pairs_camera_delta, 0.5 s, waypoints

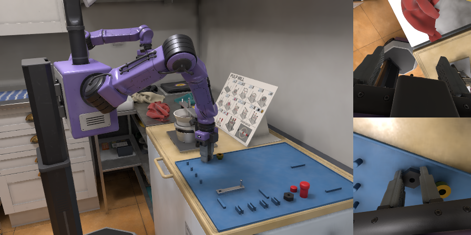R 125 164 1200, 5 95 32, 68 -26 68, 29. L -166 -267 1674, 4 95 32, 95 6 -30, 94. Base. Camera 567, -5 -95 -32

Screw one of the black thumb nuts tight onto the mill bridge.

R: position x=-12 y=-155 z=-2 rotation rx=-1.3 ry=-24.2 rz=-8.4 grip=-29 | L: position x=+0 y=+0 z=+0 | base forward=+0 left=+0 turn_left=+0.0
